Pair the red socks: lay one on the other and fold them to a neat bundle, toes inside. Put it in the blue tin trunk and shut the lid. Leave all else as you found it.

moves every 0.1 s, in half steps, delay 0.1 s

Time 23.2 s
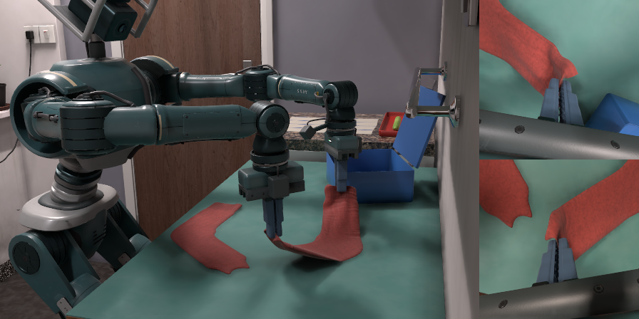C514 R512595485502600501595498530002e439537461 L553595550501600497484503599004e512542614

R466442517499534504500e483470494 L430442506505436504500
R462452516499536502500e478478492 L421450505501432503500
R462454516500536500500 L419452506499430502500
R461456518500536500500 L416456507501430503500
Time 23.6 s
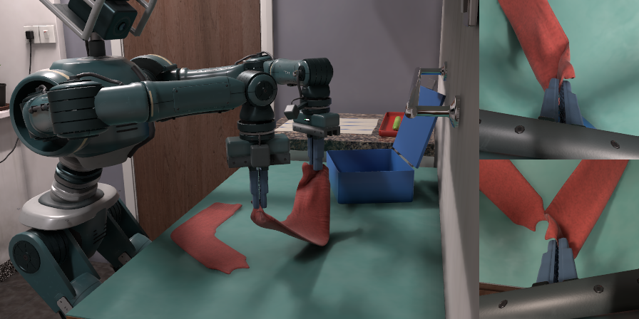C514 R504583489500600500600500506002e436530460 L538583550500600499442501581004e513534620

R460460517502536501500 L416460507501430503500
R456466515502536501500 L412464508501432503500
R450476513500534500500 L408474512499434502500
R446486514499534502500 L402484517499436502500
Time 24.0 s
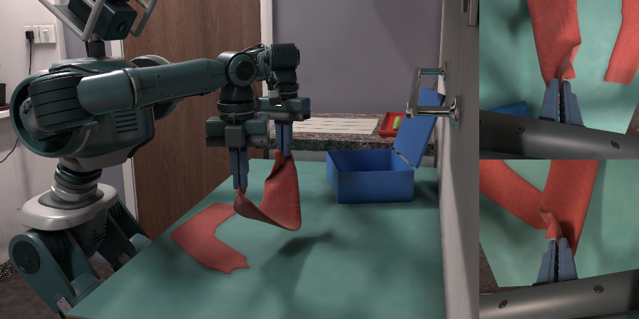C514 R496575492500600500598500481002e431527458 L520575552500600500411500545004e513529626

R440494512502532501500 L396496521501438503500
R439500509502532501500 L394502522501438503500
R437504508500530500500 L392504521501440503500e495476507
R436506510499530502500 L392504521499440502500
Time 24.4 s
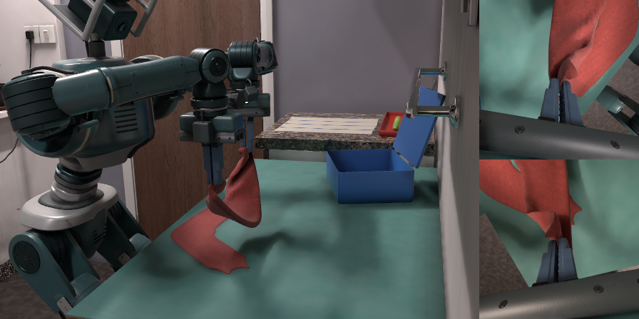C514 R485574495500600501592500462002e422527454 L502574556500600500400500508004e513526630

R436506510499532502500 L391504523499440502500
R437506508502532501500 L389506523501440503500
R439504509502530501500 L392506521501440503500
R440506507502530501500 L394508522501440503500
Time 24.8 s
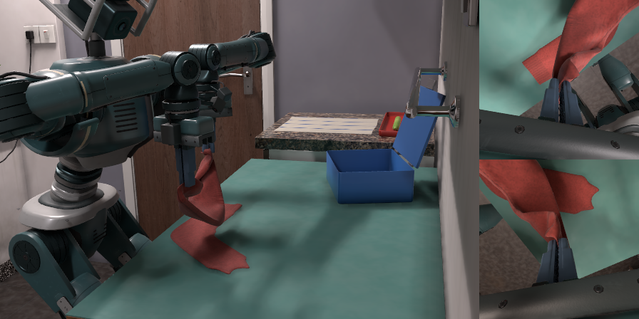C514 R470575497500600500580500440002e412528452 L476575561500600499408500461004e511520629

R446516508501530503500 L406516523499440504500
R458530504503530503500 L424528521499442504500
R477548500505530504500e475516497 L451548518496444505500
R495560496505528504500e488514498 L475560514495448507500e503506499
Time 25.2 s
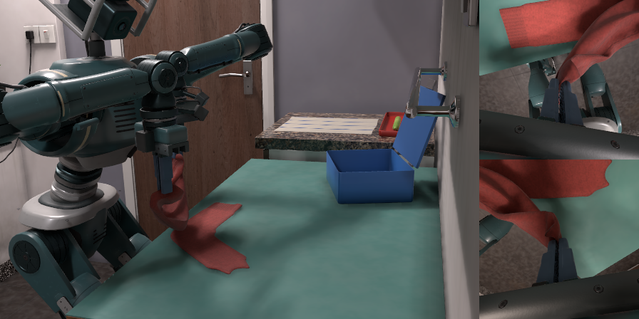C514 R460579498499600502565502424002e404532450 L458579566499600498431498427004e508514623

R518564496505524504500 L507564515495456507500
R540558496505518504500 L533558514494466504500
R562548495503510503500 L556548515497480503500
R572538497502504501500 L570538513497490501500
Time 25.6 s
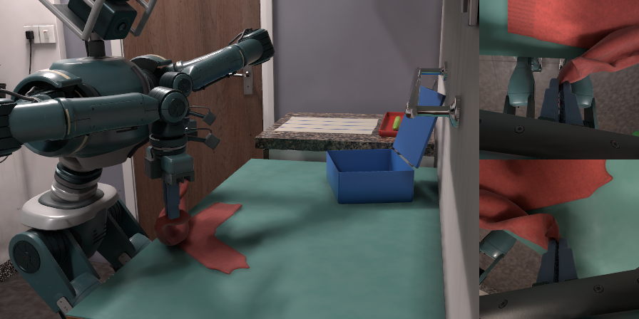C514 R465592497496600506553507415002e405534450 L460592569497600494455493411004e510518625

R575540498 L575540511
R572546497 L570546511
R563554496e558506515 L562554510
R555558497e550512514 L554558510
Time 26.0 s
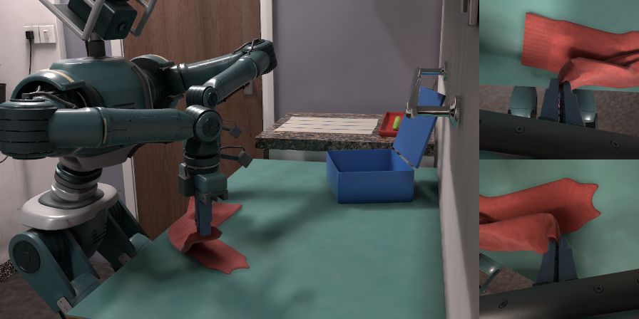C514 R480601496496600506552508415002e419536452 L475601571496600493458492410004e513526637

R544554497e542514514 L544554508
R535546498e529518509 L534546506
R524530498 L522532504
R513518499 L514520503
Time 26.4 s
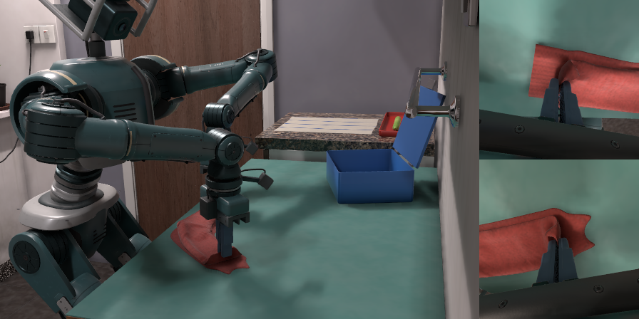C514 R488612496496600506552507415002e428539455 L483612573496600493457492410004e514533642

R507508498 L508508501
hold
hold
hold
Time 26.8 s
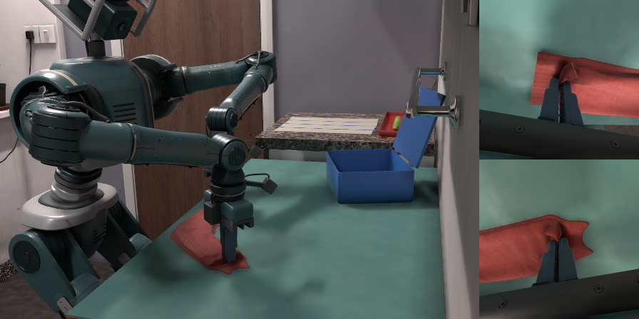C514 R490613496496600506552507415002e429540455 L485613573497600493457492410004e514534643

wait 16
R501500496500500500540 L501500503500500500540
R503498493500500500540 L504500508500500500540
R504498489500498500540 L506498513503502499540
R507496486498496499540 L507496515503502499540
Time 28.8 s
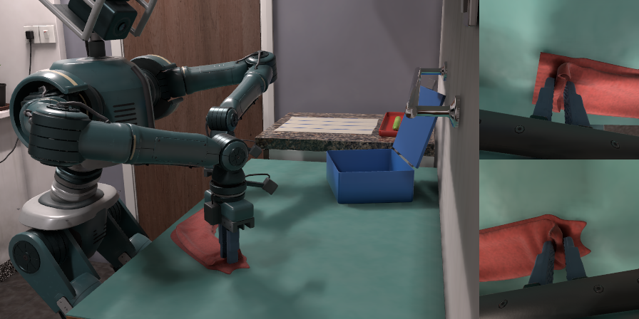C514 R490613495496600506552507415020e429540455 L485613574497600493457492410019e514534643

R507496486498496499537 L505496515503502499540
R506496489 L504498512500502500500
R501500496 L502500505500502500500
R497504501 L499504497
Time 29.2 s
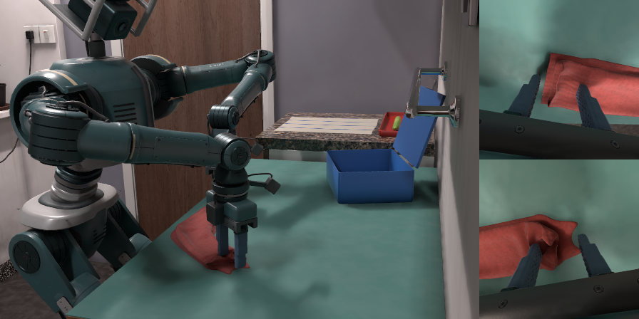C514 R491612492496600505554506416056e429540455 L486613577497600494456494411055e513533646

R496510505 L498510495
R497514503 L497514497
R499514502500498500500 L499514497
R500512500 L501510498e500498494
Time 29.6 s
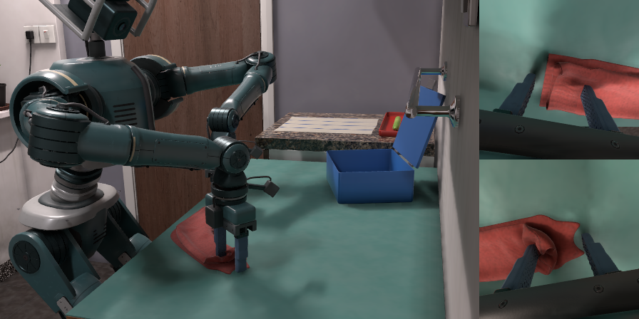C514 R491614493496600505554506416061e429540455 L486614577497600495455494411064e514534645

hold
hold
L500506500
hold
R500504500498500499492 L501506498500500500492
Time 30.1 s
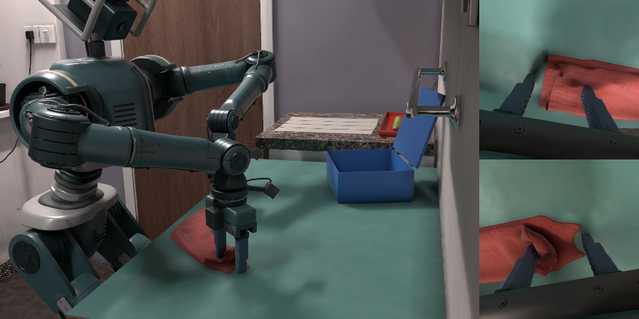C514 R491615493496600506555507417061e429541455 L486615576497600495455494411064e514534644

L501506498497500501500
R497504501500500500486 L499506497497500501484
L498504495497500501500
R498506499502500501492 L498504495497500501491
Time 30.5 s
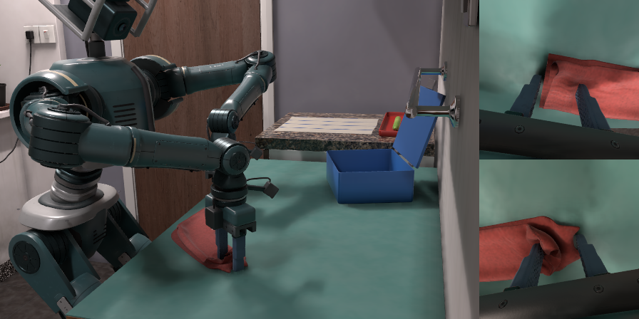C514 R490615494496600506555507417046e429541455 L486615577497600495455494411049e514534645

R497506501 L498504495495500502500
R497506501501502503492 L498504495497500503491
R497506501501500503500 L496506492497500503500
R498506499502500501492 L498506493497500503490
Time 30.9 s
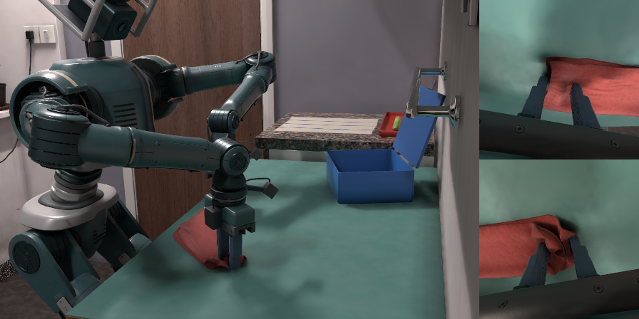C514 R490615494495600508554509417031e429541455 L485615575496600492455491411032e514534645

R497506501504500501500 L496504492495500502490
R497506501503500503491 L498504495495500502490
R497506501 L498506495495500502490
R497506501500500500493 L499506497499500502493
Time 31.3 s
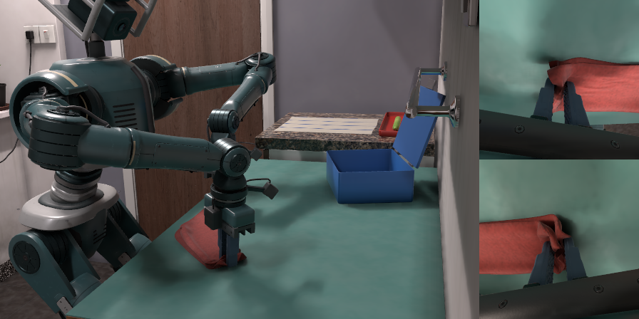C514 R489615495493599510555512417015e429541455 L484615574494599489455487411013e514535646

R497508501 L499506497
R497508501 L499508497
R497508503 L498508495
R497508503499500502495 L498506495
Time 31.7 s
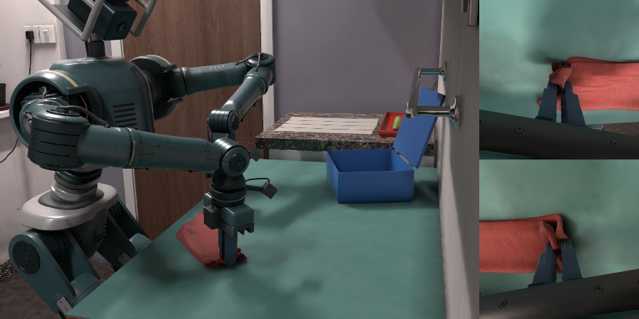C514 R489615496494599511555512417008e429541455 L484615573494599489455487411007e514536645

hold
hold
hold
R498504499500504500500 L501502498498496499500
R498500499502510501500 L500498500497492501500
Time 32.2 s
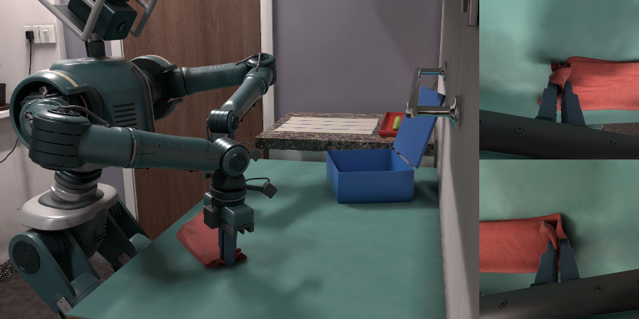C514 R489615496493599510554512417005e429541455 L484615573494599489456487411007e514535645

R498496499502516501500 L500496500497484501500
R500492500504522501500 L502494501497478503500
R499484502504526501500 L502492501495476502500
R497478507504526501500 L502492501495478502500
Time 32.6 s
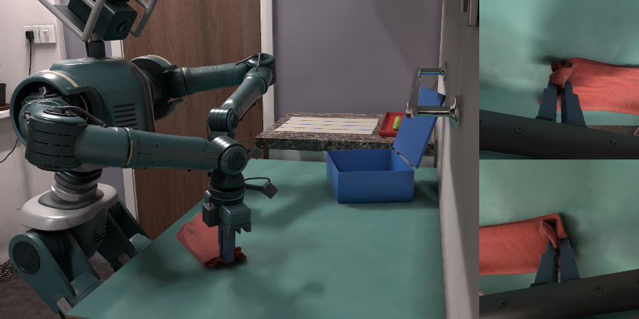C514 R489613496494599513544514411005e428541455 L484614573494599486467485407007e514536646

R493466519502522501500 L502494501496484500500
R491458531502516501500 L502496501497490501500
R486450544501512503500 L500498500497494501500
R482452555501510503500 L500500500496498500500
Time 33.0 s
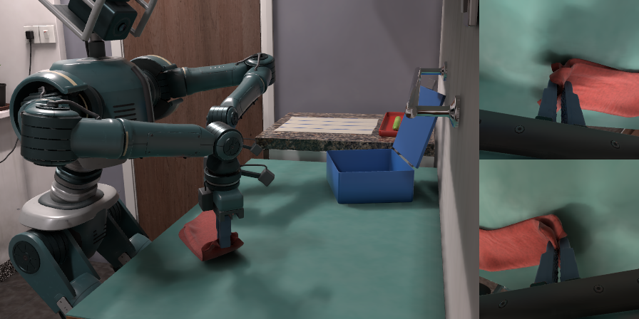C514 R487606501496599515531516406005e426539454 L484613573495598483477482404007e513536649

R478456564502512501500 L500500500494500500500
R476466570504512501500e514480507 L500500500493500502500
R478482575504512501500e524484511 L500500500493500502500
R483500579506512502500e536494518 L502502501495500502500
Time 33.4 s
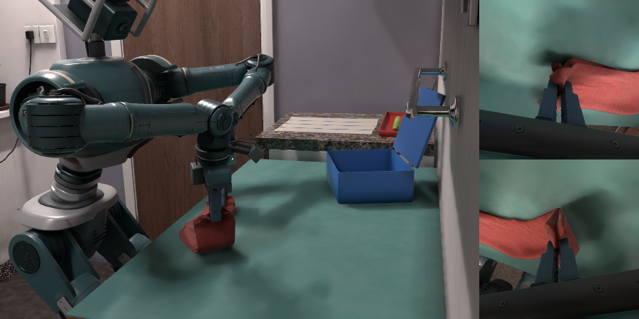C514 R482598514496599517523517404005e429535455 L484613573495597478478478405007e513537651

R488518577506512502500e540500519
R491530569506512500500
R493538557504510500500 L500500500498500499500
R494542549504508500500
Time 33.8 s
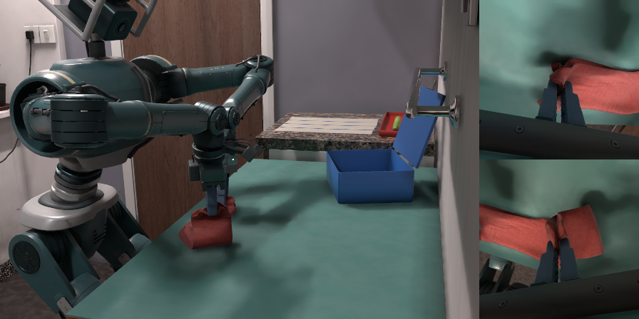C514 R480601528497598520516520403005e436535459 L484613573494597477478476406007e512537653

R498540540504506501500 L500500500
R499536532502506501500
R498528523
R497518514
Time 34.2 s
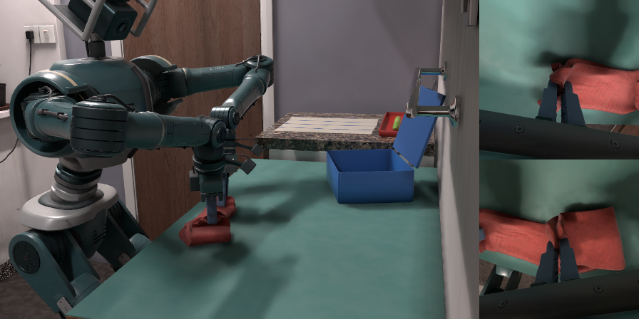C514 R480610537497598522510522403005e443539463 L484613573494597476478475406007e512538654

R500508506503502499500
hold
hold
hold
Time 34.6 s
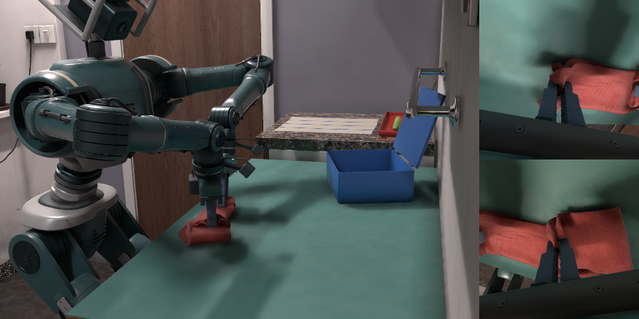C514 R479611538498597523510523403005e444540463 L484613573494597476478475406007e512538654

R499500502500500500521
R499500504
R500498506
R499496508
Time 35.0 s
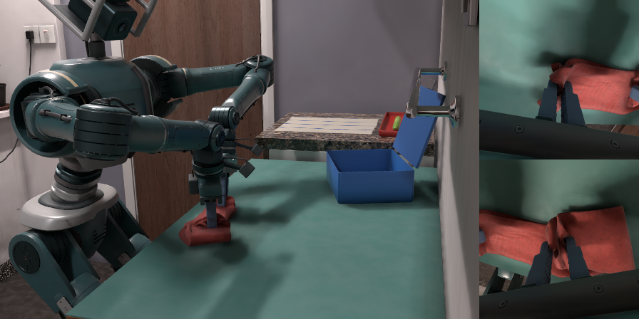C514 R479611539498597523510523403025e444540463 L484613573494597476478475406007e512538654

R500492513
R498488516
R497478518
R496466516
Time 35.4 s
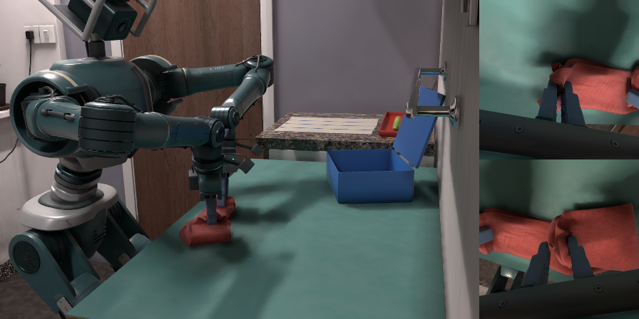C514 R479609542498597523510523403026e445539464 L484613573494597476478475406007e512538654

R498450506 L499496497
R501438492 L498490495503498499500
R504436465 L498480489504498500500
R505440440 L494470481504498500500
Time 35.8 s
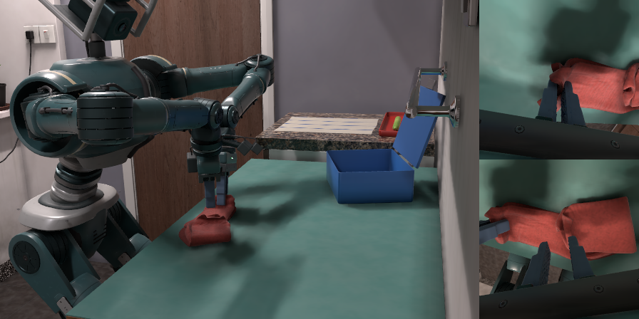C514 R479598542498597523510523403026e445535465 L484611572495597477478476405007e512537653

R509454414497500501500e437482464 L493462474509498499500e504466455
R511464397e430490463 L490456464511496498500
R510472386498500499500e425496466 L490454453516494497500
R512474383e425504468 L486454446518494496500
